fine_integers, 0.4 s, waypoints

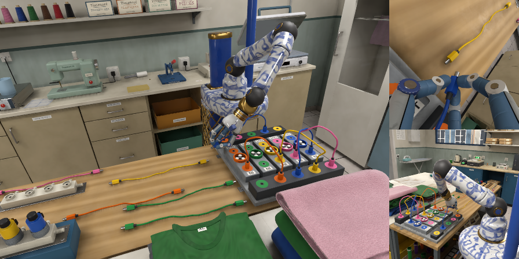R 454 -265 76, -5 -65 -76, -87 -34 35, 11, tips 0 -14 144, 11 7 144, -11 8 144. Base. Camera 1236 -549 612, -85 21 -48, 28 96 -7
45435,-26524,7626,21241,-12697,4039,1110,0,-1407,14396,1073,703,14405,-1140,770,14403,0,0,0

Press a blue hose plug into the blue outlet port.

45133,-25912,10669,26482,-11937,2311,2938,0,1597,12294,-2231,-1599,10902,2067,-1435,11398,-3,1,1
